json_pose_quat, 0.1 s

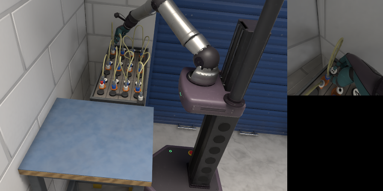R 539 -533 79, 32 27 -91, 37 -92 -14, 11, tips 15 29 125, 15 65 126, 6 44 74, -10 41 65, -21 39 59. Base. Camera 344 962 792, -2 -79 -61, -100 -5 9
{"arm": {"position": [0.539, -0.533, 0.079], "rotation": [0.108, -0.962, -0.172, -0.183], "gripper": 0.011, "thumb": [0.015, 0.029, 0.125], "index": [0.015, 0.065, 0.126], "middle": [0.006, 0.044, 0.074], "ring": [-0.010, 0.041, 0.065], "little": [-0.021, 0.039, 0.059]}, "base": [0.000, 0.000, 0.000]}

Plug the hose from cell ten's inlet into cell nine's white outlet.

{"arm": {"position": [0.543, -0.549, 0.072], "rotation": [0.145, -0.961, -0.159, -0.171], "thumb": [0.015, 0.028, 0.125]}}
